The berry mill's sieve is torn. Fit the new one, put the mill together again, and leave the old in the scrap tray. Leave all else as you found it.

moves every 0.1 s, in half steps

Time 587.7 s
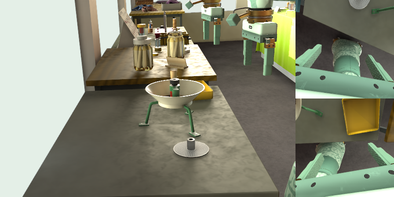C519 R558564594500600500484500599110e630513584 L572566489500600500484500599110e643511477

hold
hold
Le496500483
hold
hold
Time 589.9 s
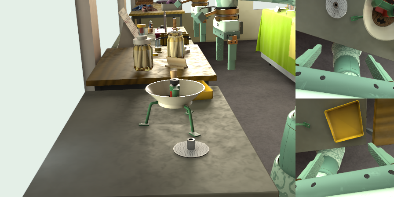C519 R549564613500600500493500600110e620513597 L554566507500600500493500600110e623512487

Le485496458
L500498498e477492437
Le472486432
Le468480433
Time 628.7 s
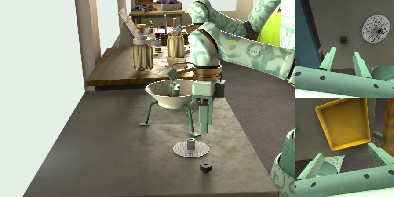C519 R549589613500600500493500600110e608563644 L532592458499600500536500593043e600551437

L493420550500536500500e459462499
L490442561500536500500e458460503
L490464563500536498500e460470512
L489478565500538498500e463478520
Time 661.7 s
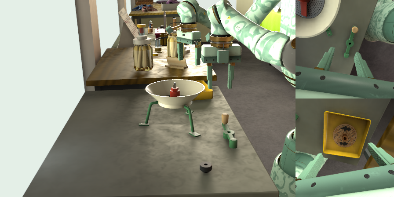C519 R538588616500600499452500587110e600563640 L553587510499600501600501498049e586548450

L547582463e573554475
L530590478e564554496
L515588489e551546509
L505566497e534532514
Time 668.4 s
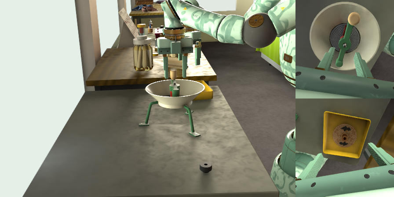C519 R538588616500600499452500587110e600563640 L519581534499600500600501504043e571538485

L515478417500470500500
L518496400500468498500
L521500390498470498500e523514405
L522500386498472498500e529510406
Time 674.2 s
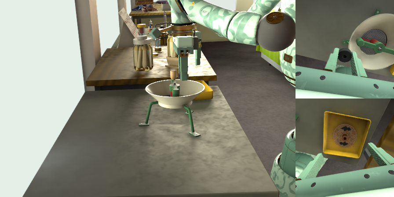C519 R538588616500600500452500587110e600563640 L522577513500600499494501600030e572535463

L484500607502472500500e475486595
L483502603502474500500
L485516583502476502500
L491530559502478502500
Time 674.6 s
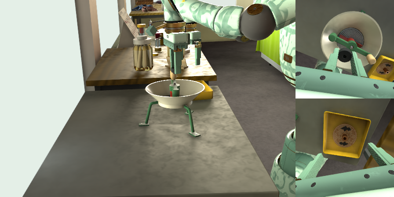C519 R538588616500600500452500587110e600563640 L519578534500600500474501597030e568532482

L495538530502486502500
L498536508500494500500
L500522498500498500500
hold
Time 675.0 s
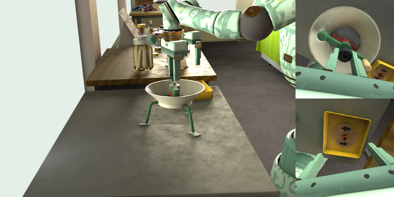C519 R538588616500600499452500587110e600563640 L518585538500600500468500595030e569534487

hold
hold
L500502500
L500506500
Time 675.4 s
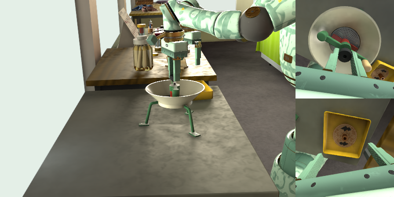C519 R538588616500600499452500587110e600563640 L518585538500600500468500595030e570534487

L502508500
L502508498
L500508498
L500508498
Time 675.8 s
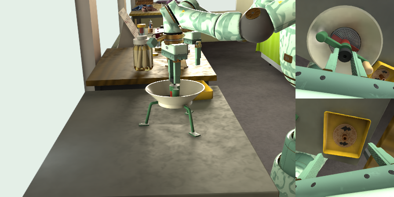C519 R538588616500600499452500587110e600563640 L518587538500600500468500595030e570535487

L502506500
hold
hold
L500502500500542500500
L500502500500584500500
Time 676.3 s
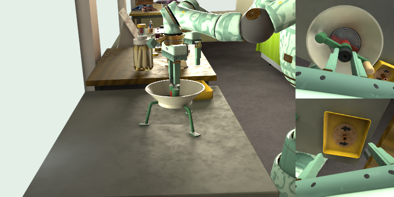C519 R538588616500600499452500587110e600563640 L518588538500600500479500598030e570535487

L500502500500604500500
L500502500500606500500
L500502500500606500500
L500502500500606500500
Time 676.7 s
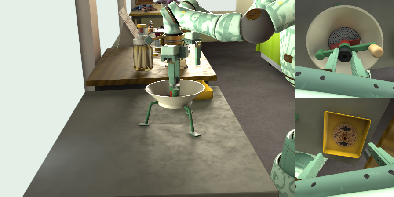C519 R538588616500600499452500587110e600563640 L518588538500600500552500586030e570535487

L500502500498606500500
L500502500498606500500
L500502500500606500500
L500502500500606500500
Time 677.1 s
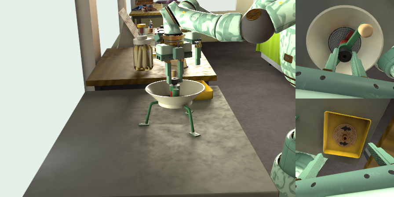C519 R538588616500600499452500587110e600563640 L518588538500600500597500526030e570535487

L500502500498606500500
L500502500498606500500
L500502500500606500500
L500502500500606500500
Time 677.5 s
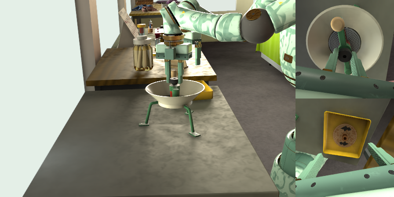C519 R538588616500600499452500587110e600563640 L518588538500600500587500451030e570535488

L500502500500606500500
L500502500500606500500
L500502500500606502500
L500502500500606502500
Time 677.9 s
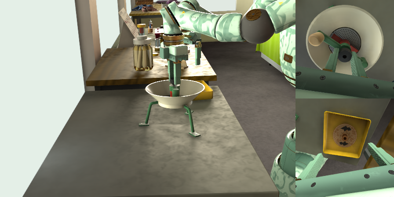C519 R538588616500600499452500587110e600563640 L518588538500600500537500407030e570536488

L500502500498606500500
L500502500500606500500
L500502500500606500500
L500502500498606500500
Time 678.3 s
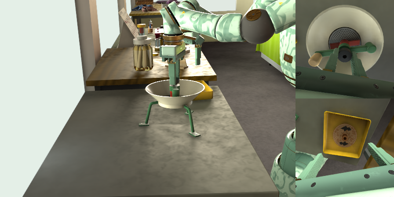C519 R538588616500600499452500587110e600563640 L518588538500600500454500411030e570536488

L500502500500608500500
L500502500500600500500
L500502500500564502500
hold
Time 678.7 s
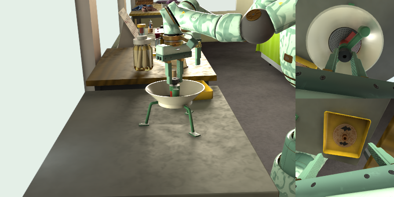C519 R538588616500600499452500587110e600563640 L518588538500600500409500458030e570536488

hold
hold
L500500500500500500500
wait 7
L500500500500456502510
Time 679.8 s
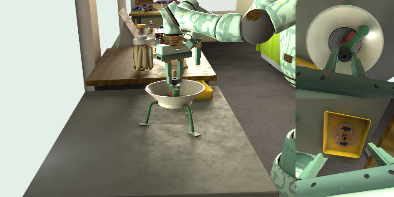C519 R538588616500600499452500587110e600563640 L518588538500600500410500456030e570536488

L500502500500412502509
L500502500500392500500
L502500500500390500500
L502498500500392500500
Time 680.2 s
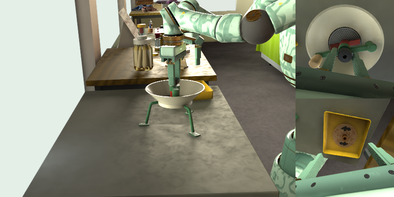C519 R538588616500600499452500587110e600563640 L518588538500600500467500406039e570536488

L500498500500392500500
L500498500500390500500
L500498500500390500500
L502500500500392500500
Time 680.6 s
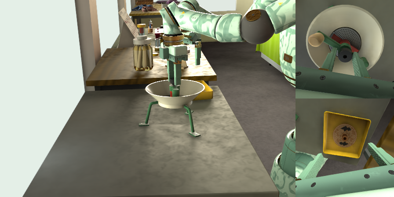C519 R538588616500600499452500587110e600563640 L518588538500600500545500410039e570536488

L502500500500390500500
L502498500500390502500
L500498498500392502500
L500498498500390500500
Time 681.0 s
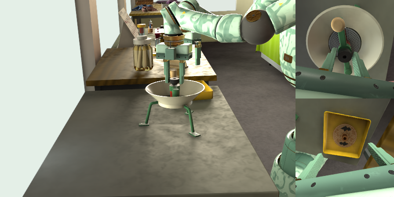C519 R538588616500600499452500587110e600563640 L518588538499600500592500460039e571536488

L500498498500390500500
L500498500500390500500
L502500500500392500500
L502500500502392500500
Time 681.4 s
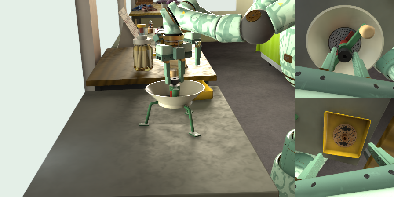C519 R538588616500600499452500587110e600563640 L518588538500600500588500548039e571536488

L500498500502390500500
L500498500500390500500
L500498500500392500500
L502498500500392500500
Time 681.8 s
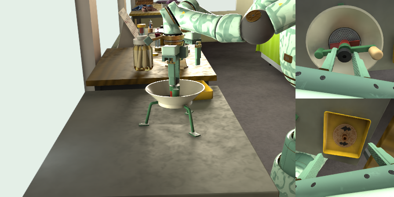C519 R538588616500600499452500587110e600563640 L518588538500600500527500596039e571536488

L502498498502390500500
L502500500502390500500
L500500500500390500500
L500498500500392500500
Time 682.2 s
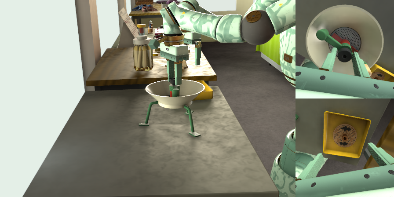C519 R538588616500600499452500587110e600563640 L518588538500600500458500591039e571536489

L500498500500392500500
L502498500500390500500
L502498500500404500461
L500498500500480502500
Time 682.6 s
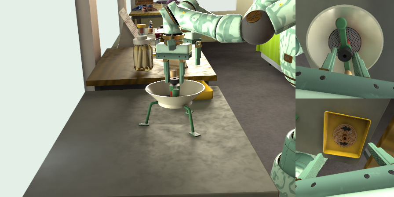C519 R538588616500600499452500587110e600563640 L518588538501600500406501534031e571536489

L500500500500560502500
L500500500500602500500
L500500500500610500500
L500500500500610500500
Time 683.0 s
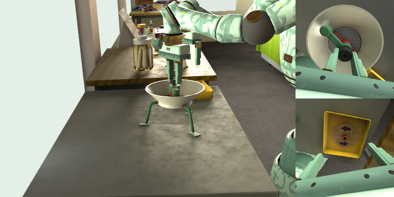C519 R538588616500600499452500587110e600563640 L518588538500600500451500587030e571536489

L500500500500610500500
L500500500500610500500
L500500500500610500500
L500500500500608500500
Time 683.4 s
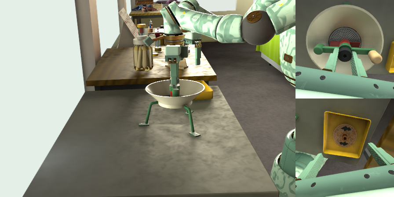C519 R538588616500600499452500587110e600563640 L518588538500600500529500596030e571537488

L500500500500608500500
L500500502500608500500
L500500502498610500500
L500500502498610500500
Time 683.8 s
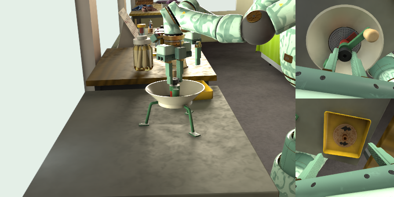C519 R538588616500600500452500587110e600563640 L518588537500600500589500546030e571536488

L500500502500610500500
L500500502500610500500
L500500502500608500500
L500500502500608500500
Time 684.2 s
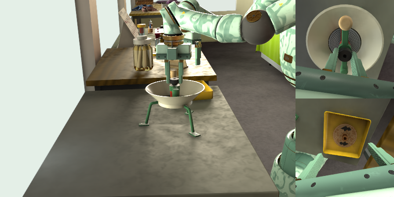C519 R538588616500600499452500587110e600563640 L518588537500600500595500468030e571536488

L500500502500610500500
L502500502500610500500
L502500502500610500500
L502500502500610500500
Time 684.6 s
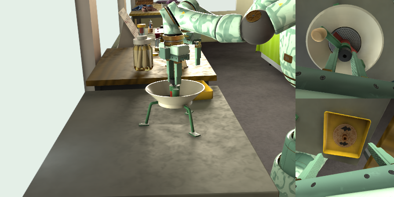C519 R538588616500600499452500587110e600563640 L518588538500600500543500410030e571536488

L502500500500610500500
L502500500500610500500
L502500500500610500500
L502500500500608500500
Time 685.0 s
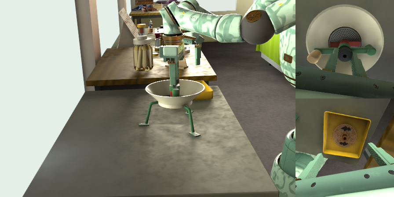C519 R538588616500600499452500587110e600563640 L518588538500600500464500407030e571536488

L502500500500608500500
L502500500500610500500
L500500500500602502500
L500500500500564502500
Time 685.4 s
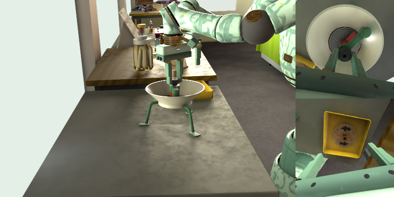C519 R538588616500600499452500587110e600563640 L518588538500600500410500455030e571536488

L500500498500524500500
hold
hold
L500500498500456502510
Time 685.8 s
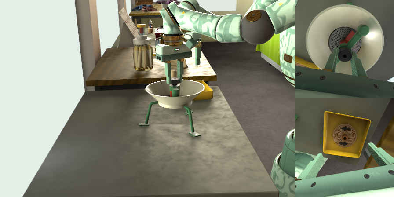C519 R538588616500600499452500587110e600563640 L518588538500600500410500457030e571536488

L500500498500410502509
L500500500500392500500
L502498500500392500500
L502498502500390500500
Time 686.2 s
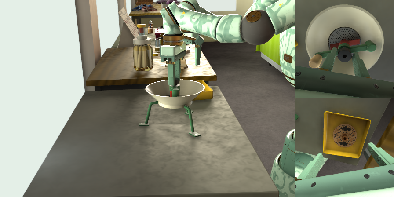C519 R538588616500600499452500587110e600563640 L518588538500600500466500406039e571536488

L502498500500390500500
L500498500500390500500
L500498500500390500500
L500500500500390500500
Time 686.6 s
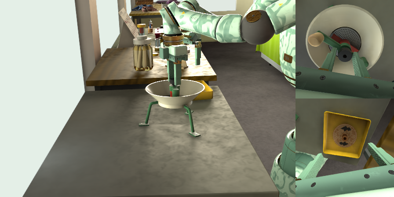C519 R538588616500600499452500587110e600563640 L518588538500600500545500411039e571536489

L502500500500392502500
L502498500500392502500
L502498500502390500500
L500500500502390500500
